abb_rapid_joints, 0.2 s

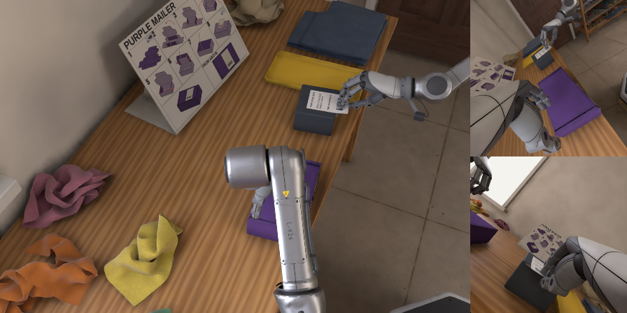R joints 43 92 -77 123 -42 -38 129, 596 -332 866, 63 13 -77, 75 16 64, 5, tips 16 38 135, 25 58 135, 7 60 135, -11 55 132. L joints 59 33 -25 98 78 -100 -18, 658 108 917, -2 12 -99, -18 98 12, 65, tips 12 -10 134, 25 -91 136, 6 -92 135, -11 -92 132. Torso joints 584. Base. Camera 427 696 1832, 29 -57 -77, -90 -44 -1
T_ROB_R: MoveAbsJ [42.5,91.9,-77.5,123.2,-42.2,-38.0,129.3], vmax, fine, tool0;
T_ROB_R: g_MoveTo 5.1;
T_ROB_R: Set_thumb [16.4,37.7,134.5];
T_ROB_R: Set_index [24.6,57.9,135.3];
T_ROB_R: Set_middle [6.6,60.2,135.4];
T_ROB_R: Set_ring [-11.5,55.4,131.7];
T_ROB_L: MoveAbsJ [59.5,32.7,-25.2,97.9,78.4,-99.6,-18.5], vmax, fine, tool0;
T_ROB_L: g_MoveTo 65.1;
T_ROB_L: Set_thumb [12.0,-10.3,133.9];
T_ROB_L: Set_index [24.7,-91.4,135.6];
T_ROB_L: Set_middle [6.5,-91.9,135.2];
T_ROB_L: Set_ring [-11.2,-92.0,131.5];
Set_torso [583.8];
Set_base [0.0,0.0,0.0];

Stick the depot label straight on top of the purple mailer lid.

T_ROB_R: MoveAbsJ [42.6,91.9,-77.5,123.1,-41.9,-37.8,129.2], vmax, fine, tool0;
T_ROB_R: g_MoveTo 0.0;
T_ROB_R: Set_thumb [17.3,45.3,132.5];
T_ROB_R: Set_index [24.0,54.3,134.5];
T_ROB_R: Set_middle [6.5,57.9,134.7];
T_ROB_R: Set_ring [-11.5,53.6,130.7];
T_ROB_L: Set_thumb [11.6,-10.1,133.9];
T_ROB_L: Set_middle [7.1,-91.4,135.3];
T_ROB_L: Set_ring [-11.6,-91.6,131.5];
Set_base [0.2,0.0,0.0];
